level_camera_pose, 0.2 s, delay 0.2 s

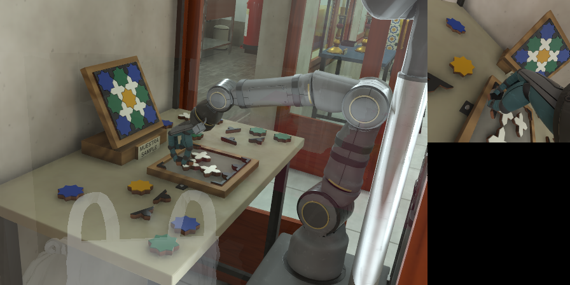R -49 468 1044, 0 100 0, -83 0 56, 7, tips 13 24 104, 13 49 105, 6 37 54. Base. Camera 533, 3 37 93, 100 -8 0
R488617511500600500417500556007t500500500i500500500m500500500 B500500500

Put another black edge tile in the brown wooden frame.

R508617533500600500412500548000t501512496i502490496m500500501
